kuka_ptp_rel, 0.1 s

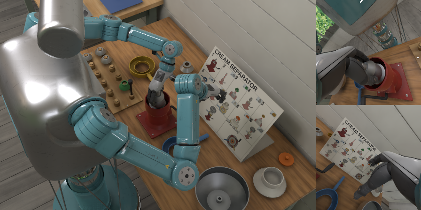R joints 45 36 -32 124 32 -102 45, 480 -207 290, 0 0 -100, 100 0 0, 96, tips 15 -12 123, 21 106 124, 4 106 125. L joints 67 11 -76 73 99 -90 -93, 390 8 165, -1 -1 -100, 87 49 -1, 49, tips 15 -15 124, 21 -79 125, 4 -79 125. Torso joints 343. Base. Camera -68 -804 1333, 30 53 -80, 86 -51 -1

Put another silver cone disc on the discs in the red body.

L: GRIP(48.1)
